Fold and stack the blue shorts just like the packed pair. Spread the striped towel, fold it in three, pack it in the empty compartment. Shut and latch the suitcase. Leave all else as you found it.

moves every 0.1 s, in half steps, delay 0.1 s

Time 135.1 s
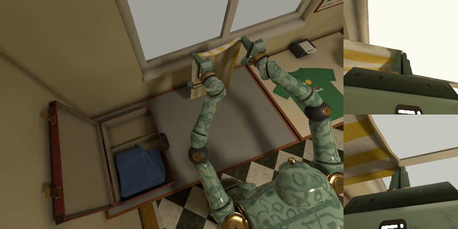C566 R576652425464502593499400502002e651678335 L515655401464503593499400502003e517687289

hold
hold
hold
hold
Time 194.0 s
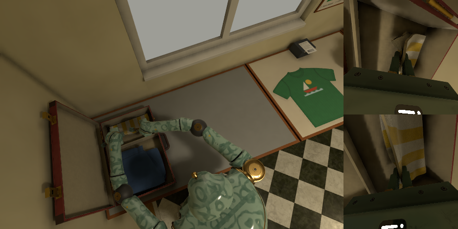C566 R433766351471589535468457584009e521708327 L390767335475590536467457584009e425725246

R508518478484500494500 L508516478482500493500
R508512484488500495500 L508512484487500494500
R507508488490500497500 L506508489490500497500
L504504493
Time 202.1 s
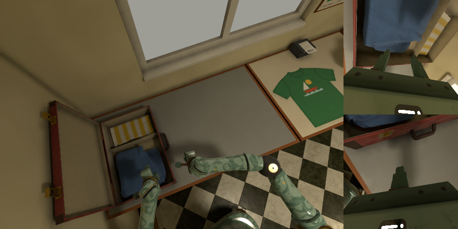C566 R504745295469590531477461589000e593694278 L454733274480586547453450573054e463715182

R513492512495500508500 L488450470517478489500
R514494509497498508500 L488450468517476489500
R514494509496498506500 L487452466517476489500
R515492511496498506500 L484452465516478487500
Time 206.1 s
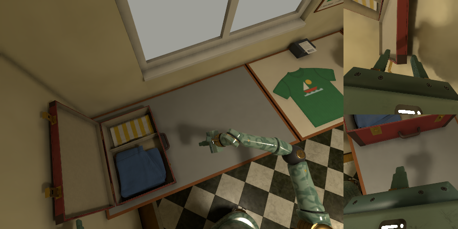C566 R525735313436577506479475595000e628705291 L397673220442549565424495435054e456700146

L476520526
L478518528
L481516522
L486512518
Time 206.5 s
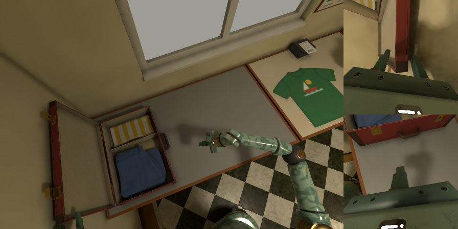C566 R525735313437577506479475595000e628705291 L391677225442550565424495436054e456701151

L489508511
L496504506
hold
hold
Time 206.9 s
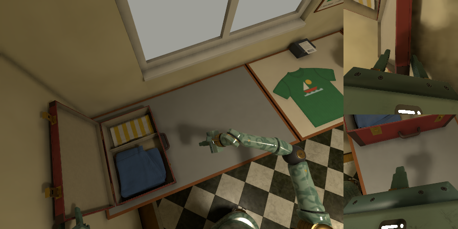C566 R525735313436577506479475595000e628705291 L389679228442549565424495436054e456701153

L499500498
hold
L504498500501500502500
L512496504500502504500
L522494507498504507500
L531492509499504509500
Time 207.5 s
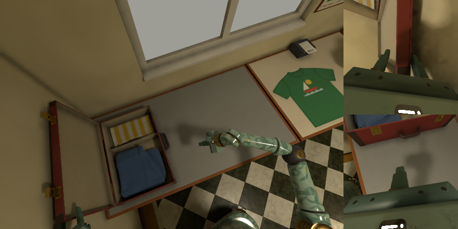C566 R525735313437577506479475595000e628705291 L390679229441549565424494436054e456702153

L535492512499504509500
L537492513497506510500
L538494515495508510500e500504489
L539496517496508512500e499502487
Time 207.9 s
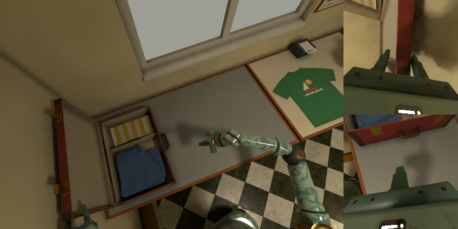C566 R525735313437577506479475595000e628705291 L397678231440545566422488438054e455703151

L541496516498506511500
L540498515497506510500
L537498513497506510500
L537500513495506510500
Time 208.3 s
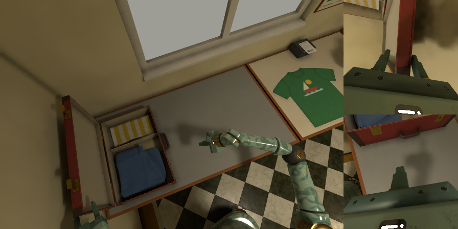C566 R525735313436577506479475595000e628705291 L405677235440542568421480442054e455704149

L537502513496508512500
L538502515496508512500
L537504513495506510500
L537504513495506510500
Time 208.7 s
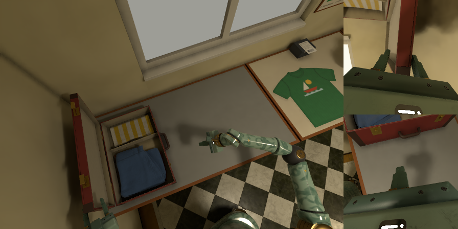C566 R525735313436577506479475595000e628705291 L413678238440539570420472447054e455706148

L535504512497506510500
L530504510497506508500
L524504508496504506500
L517504506498502505500
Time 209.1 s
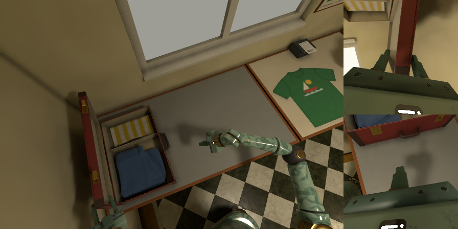C566 R525735313436577506479475595000e628705291 L420679241440537571420465451054e455706148

L510500503
hold
hold
hold
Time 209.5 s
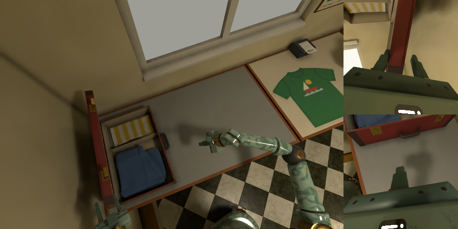C566 R525735313436577506479475595000e628705291 L422680242440536571421462452054e455707148

L509500501499502503500
L519504505498504505500
L531510509495504508500
L539512513494506513500
L547516516495506515500
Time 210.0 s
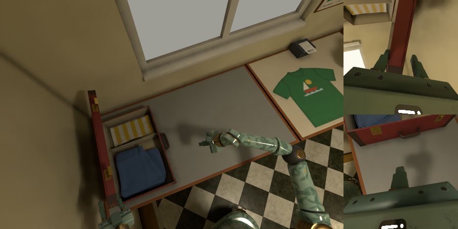C566 R525735313436577506479475595000e628705291 L426681243440535572421459455054e455707148

L550518517493508516500
L550522519491508516500
L550524519491508516500
L550526517491506516500
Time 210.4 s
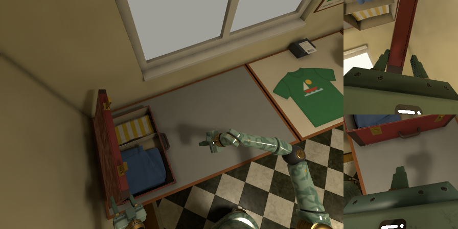C566 R525735313436577506479475595000e628705291 L435685247440532573424447461054e455709150

L549526515491506516500
L547528516491508516500
L546532514491508514500
L544534513491506514500e501506513
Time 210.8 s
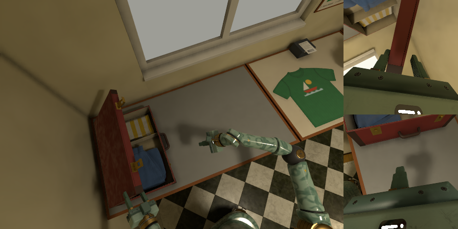C566 R525735313437577506479475595000e628705291 L446691251440530574430436469054e455711153

L542536514491506514500e501506515
L542536514491506516500e502510516
L540538515491506516500
L539540513489506515500
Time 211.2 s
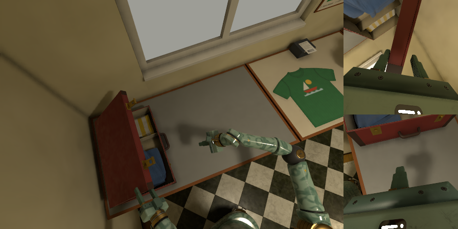C566 R525735313437577506479475595000e628705291 L455699255440528575436426477055e455713156

L537542512489506515500
L534544510489506515500
L533544509491504516500
L533544509492504518500
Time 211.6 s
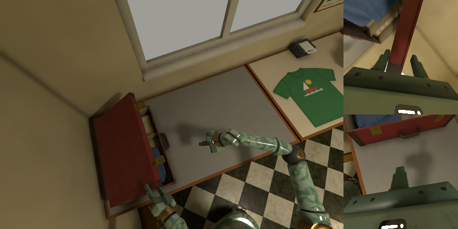C566 R525735313437577506479475595000e628705291 L462709258440528575445418486055e456716160

L531546507492504518500
L528548506492502518500
L526548505492502518500
L524548506493502520500e506520517
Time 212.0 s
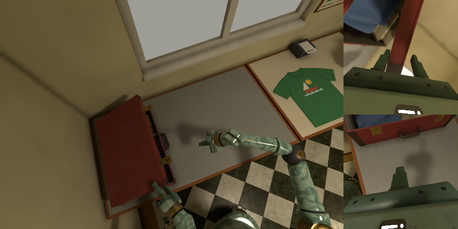C566 R525735313437577506479475595000e628705291 L469719260438524575456411492055e457722164

L523548504493502520500
L522550502493502520500
L520550503495502519500
L516548502494502517500
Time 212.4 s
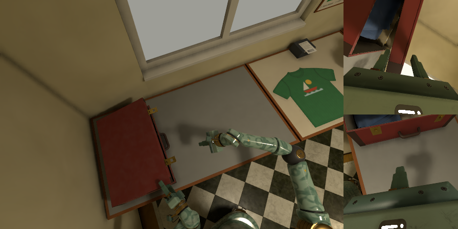C566 R525735313437577506479475595000e628705292 L473730261436519575470405498055e459727168

L513542501493502516500
L510532498496502512500
L508522499497502508500
L504510499
